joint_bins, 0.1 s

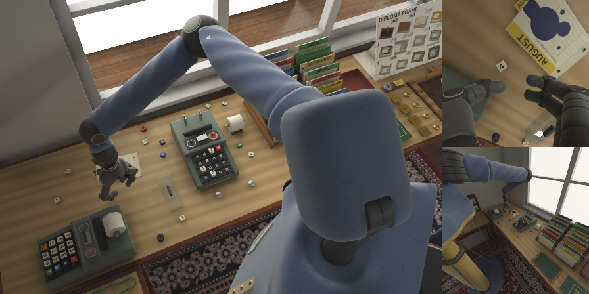R joints 78 36 -112 93 -62 -12 -116, 725 -226 52, -1 -1 -100, -14 -99 1, 34, tips 0 -29 159, 15 28 160, -15 27 160. Torso joints 907. Base. Camera 140 210 1357, 21 -50 -84, -90 -44 3

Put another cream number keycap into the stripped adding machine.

127 125 128 124 129 129 124 58 128 128 128 128 128 128 128 128 128 128 128 128 128
